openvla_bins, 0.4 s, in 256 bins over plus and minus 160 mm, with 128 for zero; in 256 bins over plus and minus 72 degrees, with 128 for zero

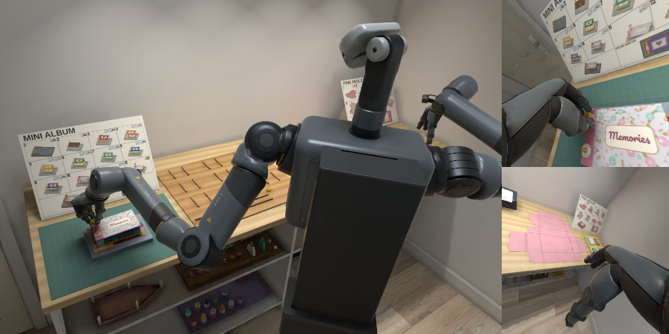R 618 -120 1245, -7 85 52, 21 -50 84, 96, tips 17 -13 122, 29 106 123, 6 107 125, -18 107 121. L -497 165 1120, -7 85 51, 89 29 -35, 10, tips 18 -35 123, 25 -61 124, 6 -61 124, -13 -42 57. Base. Camera 847, 7 -85 -52

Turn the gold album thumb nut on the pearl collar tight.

128 128 128 128 128 128 255 128 128 128 128 128 128 128 128 128 128 128 128 129 130 128 122 199 171 0 128 128 128 128 128 128 128 128 128 128 128 128 128 128 128
